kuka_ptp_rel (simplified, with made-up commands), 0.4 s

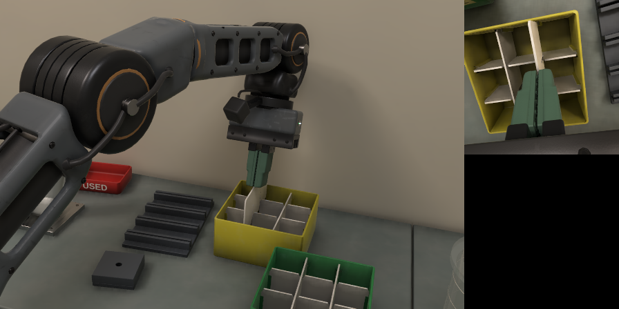R joints -5 48 51 -6 100 -18, 593 23 107, -32 -13 -94, -38 93 0, 1. Torso joints 351. Base. Camera 27 -390 467, 70 57 -42, 65 -76 4

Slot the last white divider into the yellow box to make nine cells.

PTP_REL {A1 -0.01, A2 0.70, A3 3.34, A4 0.07, A5 -4.01, A6 0.44}
GRIP(0.0)
